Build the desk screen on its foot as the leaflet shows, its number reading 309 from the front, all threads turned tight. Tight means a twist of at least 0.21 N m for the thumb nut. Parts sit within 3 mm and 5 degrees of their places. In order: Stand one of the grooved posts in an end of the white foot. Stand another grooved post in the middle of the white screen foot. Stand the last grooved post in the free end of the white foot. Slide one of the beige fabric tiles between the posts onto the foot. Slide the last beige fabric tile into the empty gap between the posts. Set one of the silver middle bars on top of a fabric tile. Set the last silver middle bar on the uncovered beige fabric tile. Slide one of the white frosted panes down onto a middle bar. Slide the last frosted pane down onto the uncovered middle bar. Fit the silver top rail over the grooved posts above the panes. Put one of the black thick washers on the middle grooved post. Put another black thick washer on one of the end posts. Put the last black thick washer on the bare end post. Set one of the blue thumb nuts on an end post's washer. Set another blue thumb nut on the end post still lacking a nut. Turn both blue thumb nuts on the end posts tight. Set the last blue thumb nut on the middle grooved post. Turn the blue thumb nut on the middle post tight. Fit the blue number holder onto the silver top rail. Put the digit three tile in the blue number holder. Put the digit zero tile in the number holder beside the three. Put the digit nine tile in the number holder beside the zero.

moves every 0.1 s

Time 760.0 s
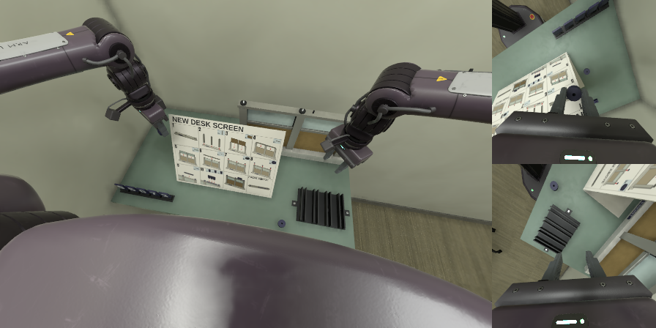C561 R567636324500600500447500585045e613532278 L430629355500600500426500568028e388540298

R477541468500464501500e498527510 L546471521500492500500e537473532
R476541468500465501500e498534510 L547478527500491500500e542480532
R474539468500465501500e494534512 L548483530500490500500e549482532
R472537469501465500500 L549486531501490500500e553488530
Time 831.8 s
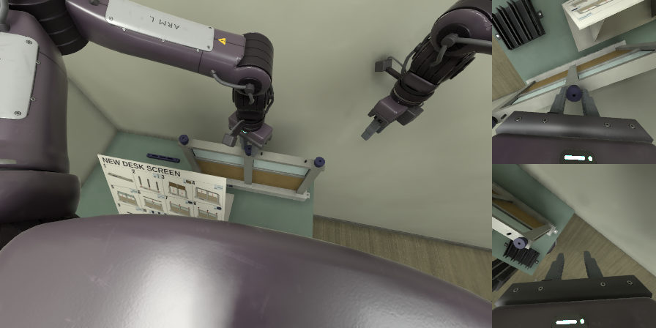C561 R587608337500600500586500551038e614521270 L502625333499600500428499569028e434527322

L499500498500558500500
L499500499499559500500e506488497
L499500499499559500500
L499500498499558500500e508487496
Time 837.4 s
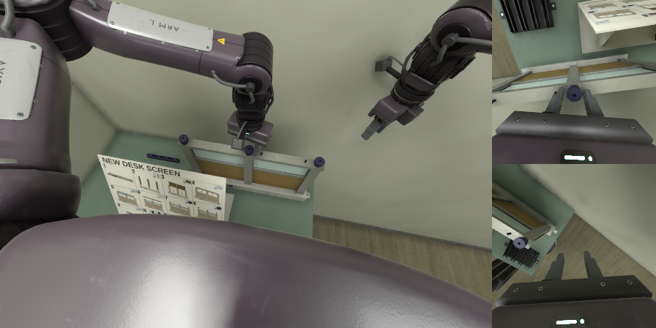C561 R587608337500600500586500551038e614521270 L502625332500600500406500534038e433530322

L498500499500488500500
hold
hold
L499499498
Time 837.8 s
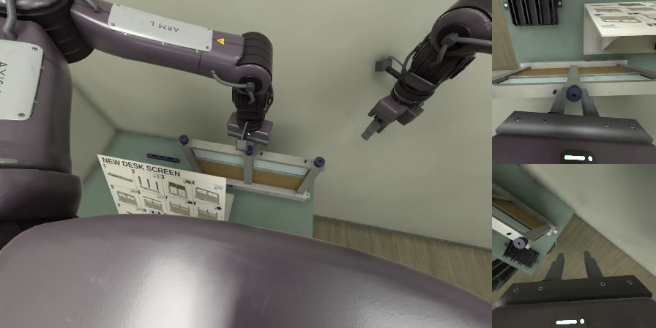C561 R587608337500600500586500551038e614521270 L502625332500600500405500530027e433531323

hold
hold
L499499499500525500500e504493499
L499499499500549500500
L499499499500557500500e506488497
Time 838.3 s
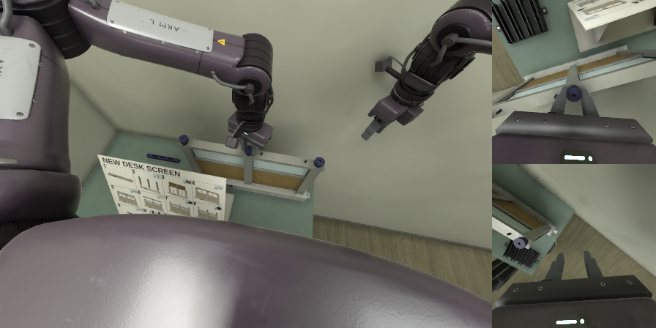C561 R587608337500600500586500551038e614521270 L502625332500600500422500562027e434529322

L499499498500558500500
L499499498499558500500e507488497
L499499499499558500500
L499499499499558500500e508487496
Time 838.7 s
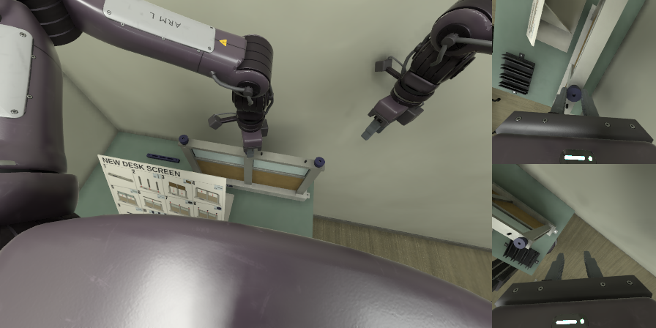C561 R587608337500600500586500551038e614521270 L502625332500600500498500600027e436523320

L499499498500559500500
L499499498500558500500e509487495
L499499499499558500500
L499499499499558500500e510487494
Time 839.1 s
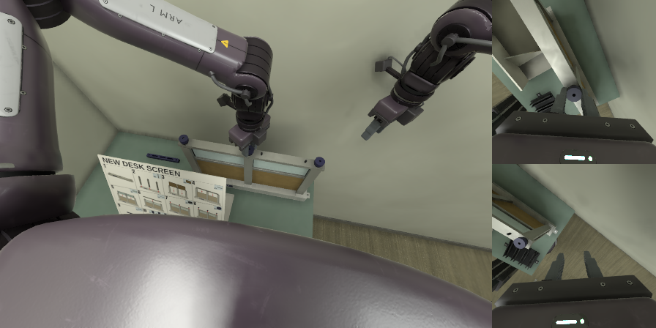C561 R587608337500600500586500551038e614521270 L502625333500600500576500564027e439517318

L499499498500558500500
L499499498500558500500e507494497
L499499498500558501500
L499499499500558501500e503501501
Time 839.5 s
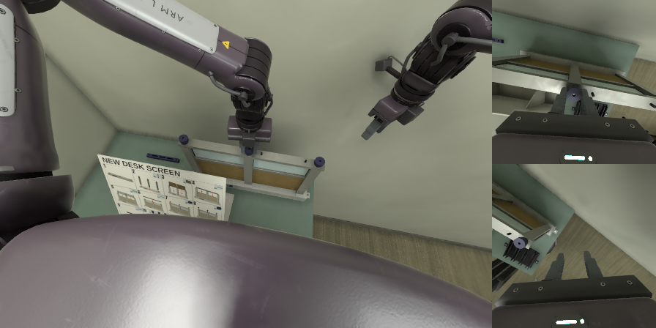C561 R587608337500600500586500551038e614521270 L502625332500600500598500482027e441512316

L499499499500558501500e502503502
L499499499500558501500e502502502
L499499499500559501500
L499499499500558500500e503500500
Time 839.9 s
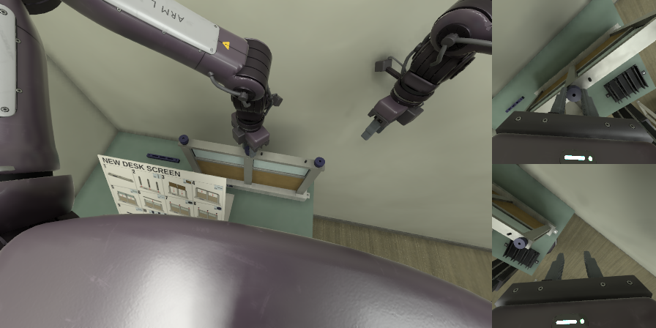C561 R587608337500600500586500551038e614521269 L502625332500600500548500412027e442512316

L499499499500558500500e501502501
L499499499500558501500e504501501
L499499499500559500500e503502501
L499499498500558500500e503501500
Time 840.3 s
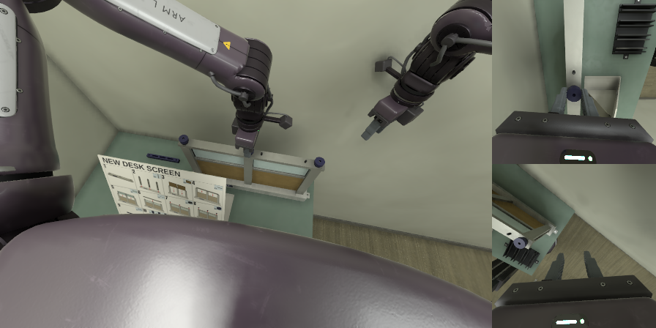C561 R587608337500600500586500551038e614521270 L502625332500600500462500407027e441513316

L499499498500558500500e502502501
L499499499500558500500
L499499499500555500511
L499499498500534500500
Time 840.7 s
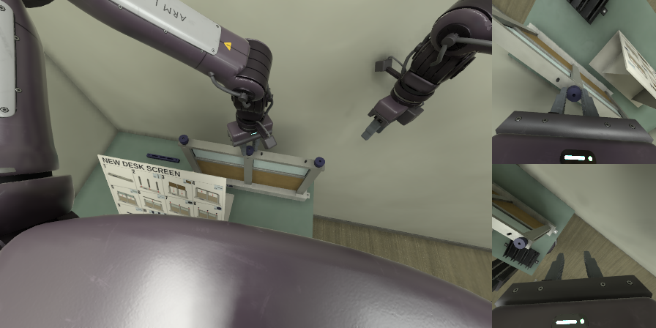C561 R587608337500600500586500551038e614521269 L502625332500600500405500469027e443510315

L499499498500511500500
L499499499
hold
L499499499500500500500
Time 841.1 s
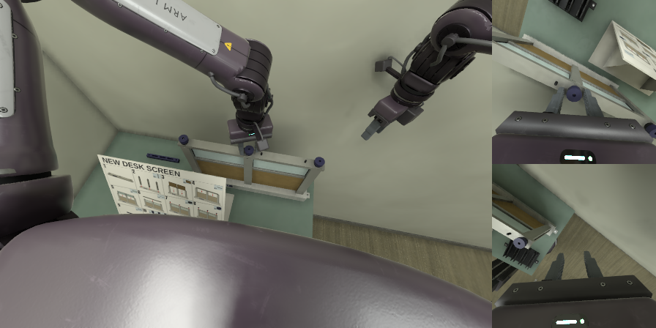C561 R587608337500600500586500551038e614521270 L502625332500600500402500478038e443510315

L499500499500496500500
L499500499500477500500
L498500499500456500500
L498500499500446500500
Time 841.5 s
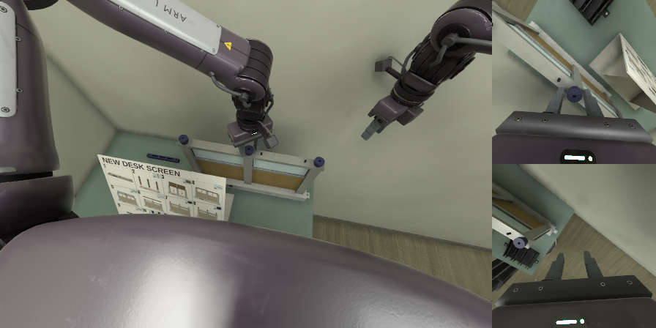C561 R587608337500600500586500551038e614521270 L502625332500600500416500446038e441513316

L498499499500445500500
L498499499501445500500
L499499499501446500500
L499500499500446500500e496512505
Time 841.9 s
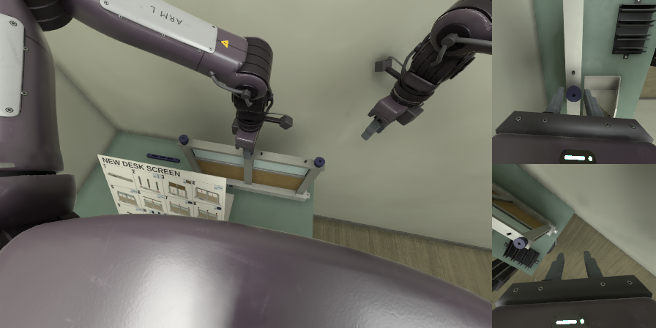C561 R587608337500600500586500551038e614521270 L502625332500600500483500401038e438519319

L499500499500445500500
L499499499501445500500
L498499499501445500500
L499500499500445500500
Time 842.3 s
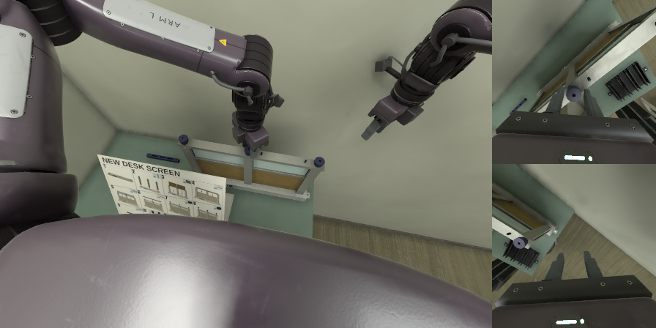C561 R587608337500600500586500551038e614521270 L502625332500600500562500421038e435524321

L499500499500445500500e498512504
L499499498500445500500
L499499498500445500500
L498500499501445500500e502501500
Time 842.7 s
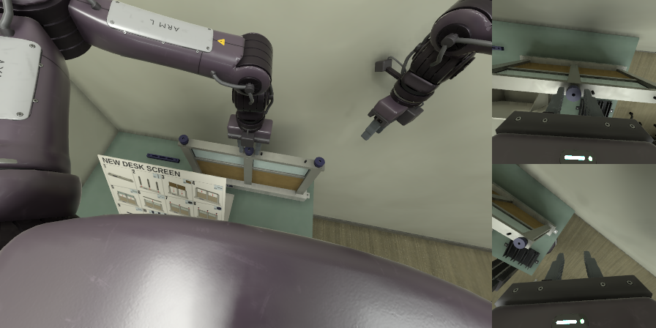C561 R587608337500600500586500551038e614521270 L502625332500600500599500483038e433530322

L498500499501445500500
L499499499500445500500e503498500
L499499499500445500500e504497500
L499499499500445500500e502499500
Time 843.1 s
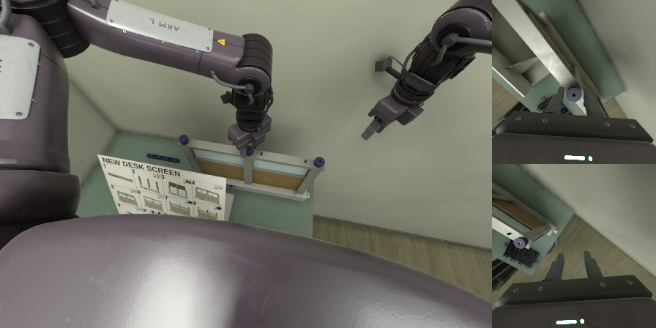C561 R587608337500600500586500551038e614521270 L502625332500600500571500570038e434529322

L499500498500449500462e502499500
L499500499500469500500
L499499499500489500500
hold
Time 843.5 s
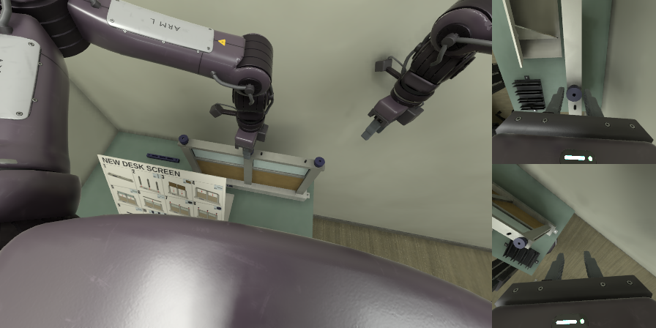C561 R587608337500600500586500551038e614521270 L502625332500600500530500595038e434528322

hold
hold
hold
hold
L498500499500523500500
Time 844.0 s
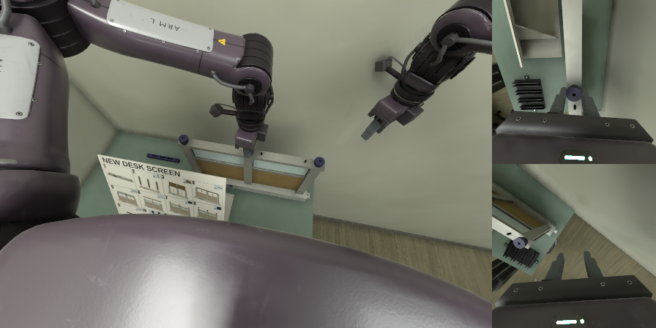C561 R587608337500600500586500551038e614521270 L502625332500600500530500595029e434528322

L498500499500547500500e505488497
L498500499500554500500
L499500499500554500500
L499500499500555500500
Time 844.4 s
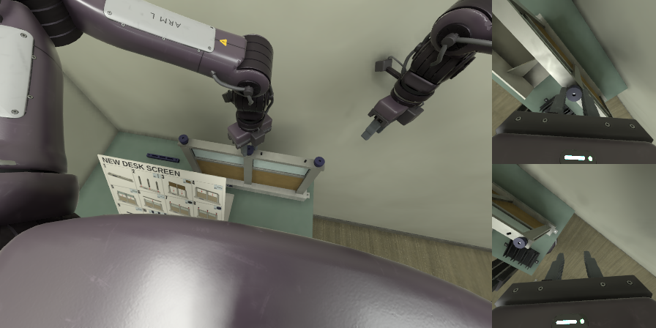C561 R587608337500600500586500551038e614521270 L502625333499600500587501549029e436523321

L499500499500555500500e507487496
L499500499500554500500
L499500499500555500500
L499500499500555500500e509487495
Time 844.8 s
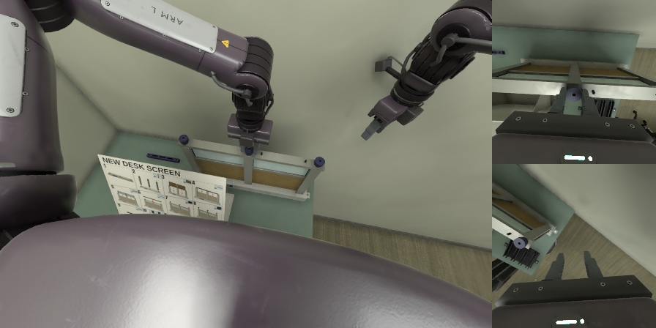C561 R587608337500600500586500551038e614521270 L502625333500600500595501468029e438518319

L499500499499555500500
L499500499499555500500
L499500498500554500500e505497498
L500500498500554500500
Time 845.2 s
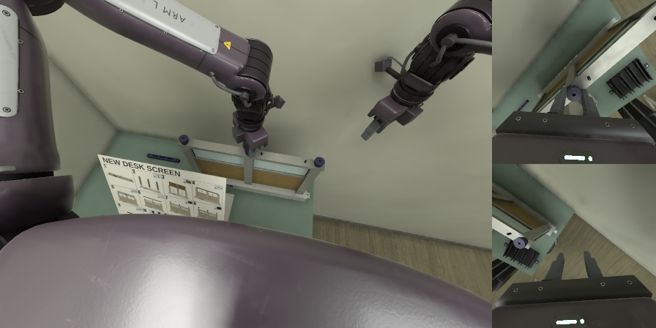C561 R587608337500600500586500551038e614521270 L502625333499600500541500409029e441513317

L500500498499555500500e502500500
L499499498499556500500
L499499498500552499500e501502501
L499499498500532499500e498505503
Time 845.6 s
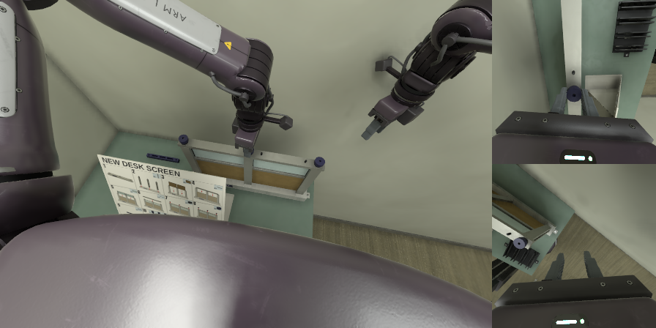C561 R587608337500600500586500551038e614521269 L502625332499600500470500405027e442512316

L499499498499512500500
hold
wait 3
L499499498500501500511
hold
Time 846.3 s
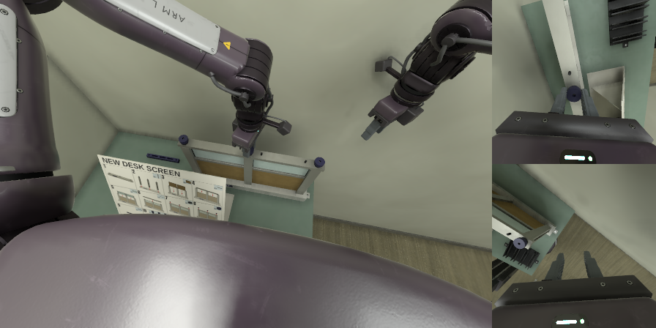C561 R587608337500600500586500551038e614521269 L502625332500600500454500411027e441513316

hold
hold
hold
hold
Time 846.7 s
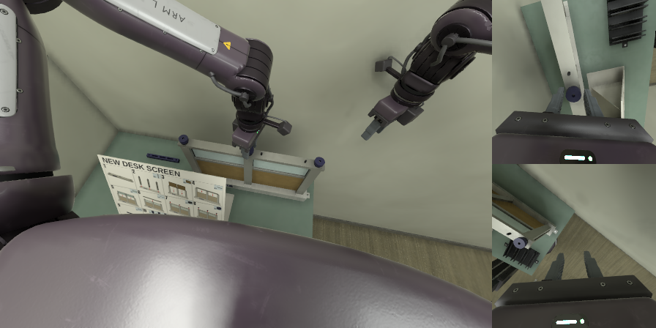C561 R587608337500600500586500551038e614521270 L502625332500600500453500412038e441513316

L498497500
L497491500
L493483501500496500500
L486475503500489500500
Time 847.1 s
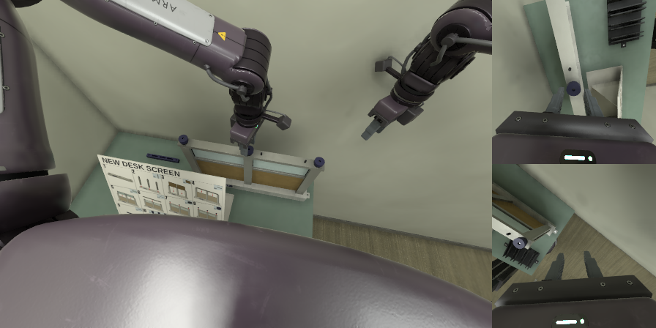C561 R587608337500600500586500551038e614521269 L500620333499600500457500410038e439511315

L477469507500481500494
L467467510500474500500
L461469512500468500500
L457472514500465500500
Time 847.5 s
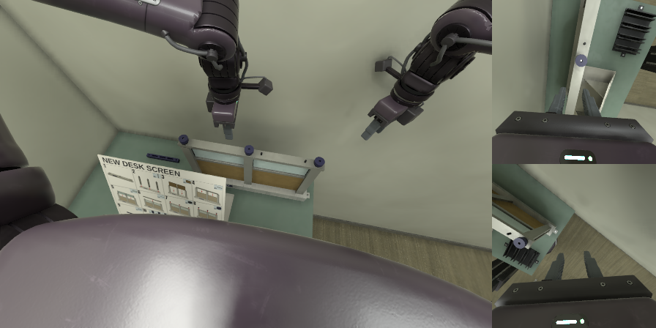C561 R587608337500600500586500551038e614521270 L486606338500600500498500400032e424507309

L455480515500464500500
L454491514500464500500
L454503514500464501500
L453513514500464501500e476514494
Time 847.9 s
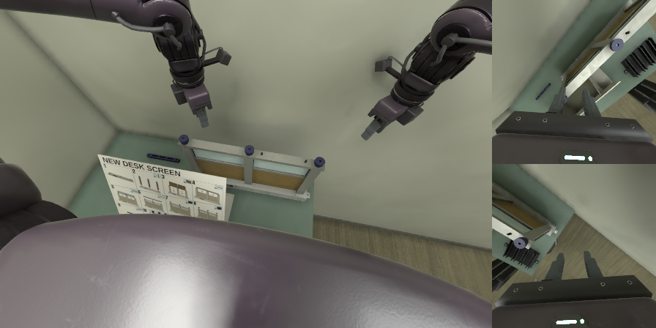C561 R587608337500600500586500551038e614521270 L466604345500600500551500414032e409510303

L452520514500464501500e477516494
L452522514500464500500e477521495
L452523513500464500500e475528496
L452523513501464501500e478528496
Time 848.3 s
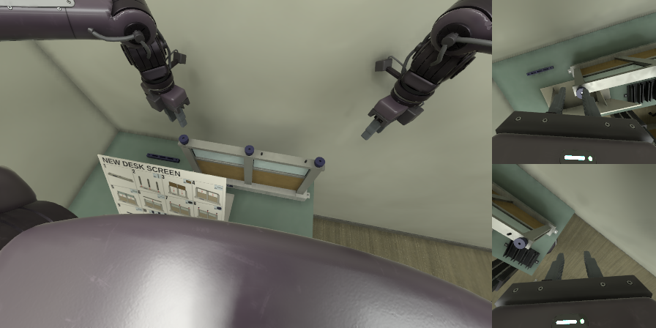C561 R587608337500600500586500551038e614521270 L447613350501600499586499448032e397520300

L455526512501464501500e484525497
L460530511501464501500e487527499
L465536510500464500500e490529501
L470542509500464500500e494528503
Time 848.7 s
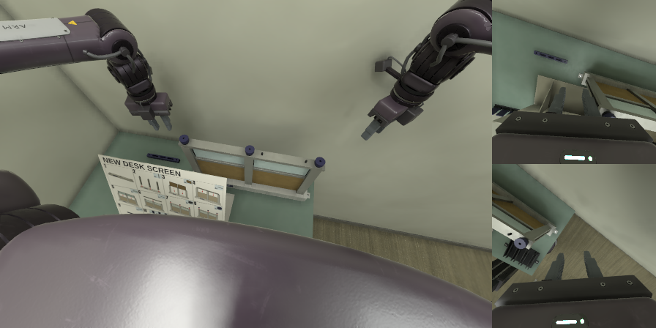C561 R587608337500600500586500551038e615521270 L428629356500600499600500509032e390532298

L473545508501464501500e497530505
L475547507501464501500e500528506
L475548506501464500500e501528506
L476548506501465500500e505527508
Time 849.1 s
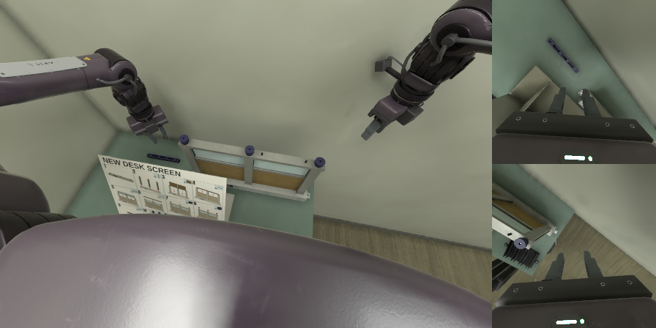C561 R587608337500600500586500551038e615522270 L416651359500600499580500560032e389546299

L475549506501464500500e508525510
L476548507501464500500e511527512
L478544507501466500500
L481540506501470500500
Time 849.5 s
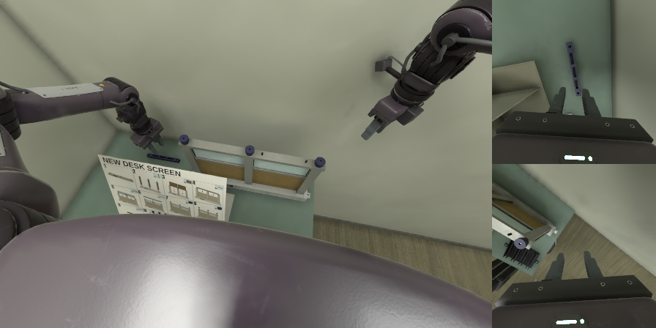C561 R587608337500600500586500551038e615521269 L405672362500600499538501592032e392556303

L485531504501477500500
L491519502501485500500
L495509501501492501500
hold
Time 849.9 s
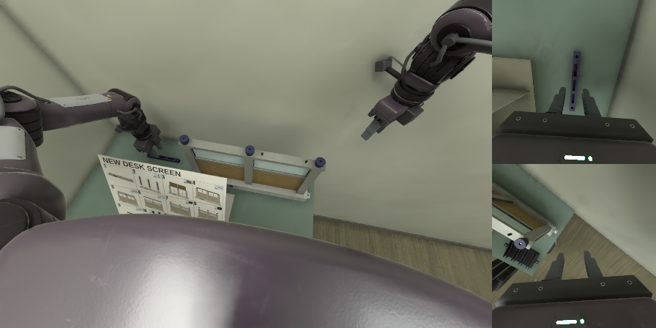C561 R587608337500600500586500551038e615521269 L401680364500600500519500598032e396563305

L501499499500500500500
hold
L501499498
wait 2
L501498499
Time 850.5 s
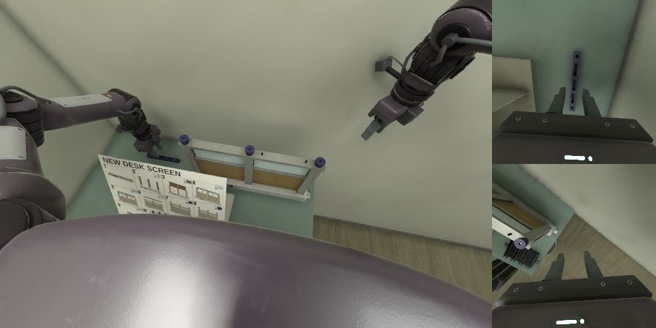C561 R587608337500600500586500551038e615521269 L401680364500600500519500598032e396563305

L502498499
hold
L501499498
hold
hold
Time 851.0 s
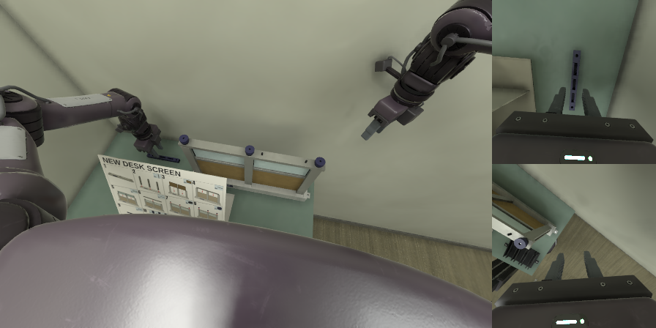C561 R587608337500600500586500551038e615521270 L401680364500600500519500598032e396563305

L500502498
L501505498
L501511499500499500500
L501516500
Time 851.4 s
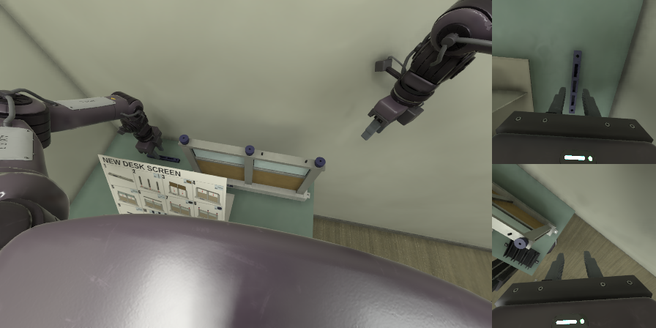C561 R587608337500600500586500551038e615521270 L401684364500600500518500598032e397565306

L502520499
L501520498
L500516498
L500511498500500500468
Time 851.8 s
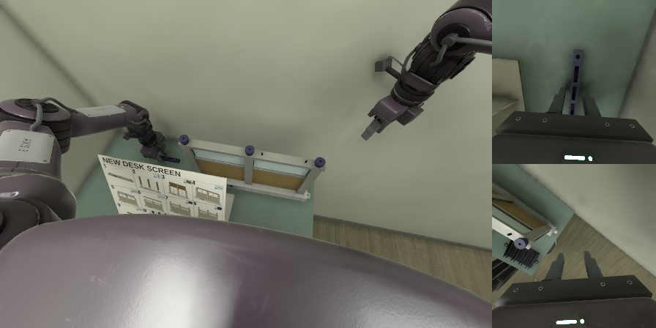C561 R587608337500600500586500551038e615521269 L402692364500600499518500598032e401571307

L500506498
L501502499
hold
hold
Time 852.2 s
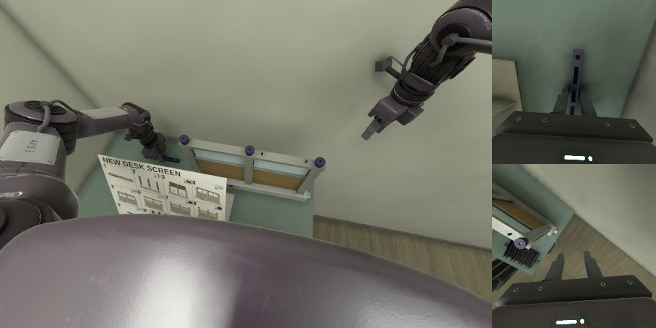C561 R587608337500600500586500551038e615521269 L402694364500600499518501598016e403572308

L500499498
hold
hold
hold
L503494498
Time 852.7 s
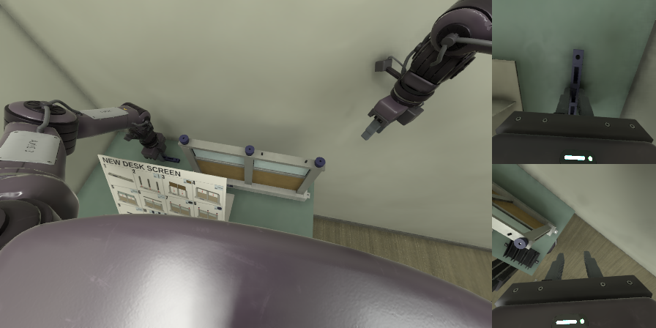C561 R587608337500600500586500551038e615521270 L402693364500600499518501598015e403572308

L508486498
L515475498
L523465497
L530456496e490473498
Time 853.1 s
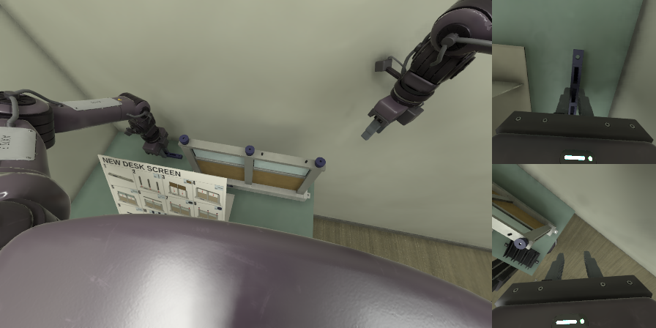C561 R587608337500600500586500551038e615521269 L409681363500600500518500598015e398566306

L533452496500500500500
L535450496
L535451496
L535451497
